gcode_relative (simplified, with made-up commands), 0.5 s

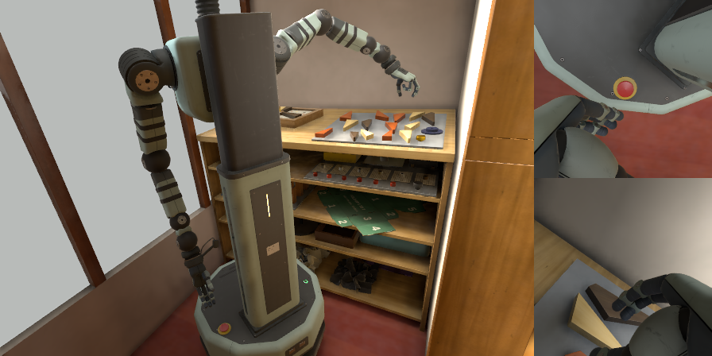R -47 -806 911, 5 -20 -98, -95 -31 2, 40, tips 13 13 105, 20 65 105, 6 66 106, -9 34 56. L -79 202 419, -92 0 -39, -39 -1 92, 81, tips 13 10 103, 18 -89 104, 3 -90 105, -11 -90 102. Base. Camera -821 359 1144, 80 -45 -40, -53 -84 -10

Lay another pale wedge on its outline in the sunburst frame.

T1 G91 G1 X-25.9 Y-12.2 Z-32.4 A-0.6 B-0.3 C-1.4 S40.2
